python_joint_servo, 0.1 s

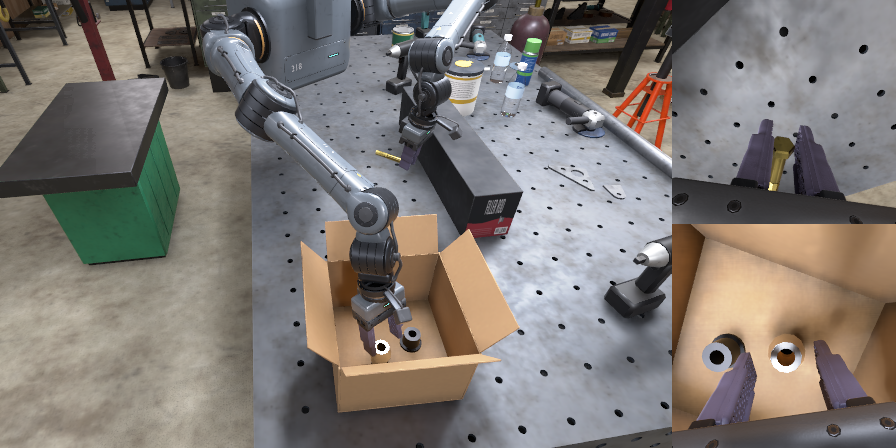R joints 90 23 -126 39 -52 20 -57, 710 -363 82, 24 -2 -97, -10 -99 0, 58. L joints 107 14 -110 99 -70 24 7, 425 28 192, -17 -4 -99, 21 -98 0, 23. Torso joints 730. Base. Camera 993 -750 811, -55 50 -67, 67 74 0
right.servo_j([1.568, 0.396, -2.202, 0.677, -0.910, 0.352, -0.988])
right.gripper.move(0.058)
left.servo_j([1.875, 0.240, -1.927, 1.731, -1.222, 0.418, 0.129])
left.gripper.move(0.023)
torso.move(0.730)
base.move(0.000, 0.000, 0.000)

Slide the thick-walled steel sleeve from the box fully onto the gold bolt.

right.servo_j([1.559, 0.392, -2.204, 0.668, -0.904, 0.354, -0.988])
left.servo_j([1.875, 0.240, -1.927, 1.731, -1.223, 0.421, 0.128])
left.gripper.move(0.000)
